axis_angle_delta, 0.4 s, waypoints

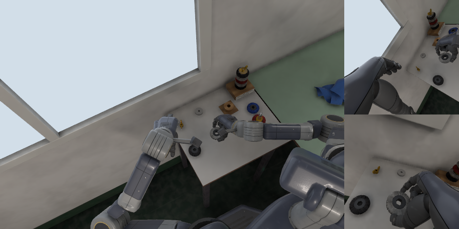R 478 -52 107, 8 37 -93, 98 -20 0, 34, tips 15 13 124, 15 80 126, 7 43 65, -9 41 57, -21 40 52. L 442 148 339, 0 0 -100, -87 50 0, 96, tips 15 12 123, 21 -106 124, 4 -106 125, -13 -107 122, -28 -104 102. Base. Camera 36 242 1247, 47 -12 -87, -44 -89 -11

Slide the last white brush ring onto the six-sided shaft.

right position: -1.1 -6.7 6.8; rotation: -0.01 0.00 -1.00 4.8; gripper: 1.9; thumb: 0.1 1.5 -0.2; index: 0.1 -1.5 -0.2; middle: 0.0 0.2 -0.2; ring: 0.0 0.0 0.0; little: 0.0 0.1 -0.2
left position: 0.0 0.0 0.0; rotation: 0.15 -0.49 -0.86 0.5
base: 0.0 0.1 0.0
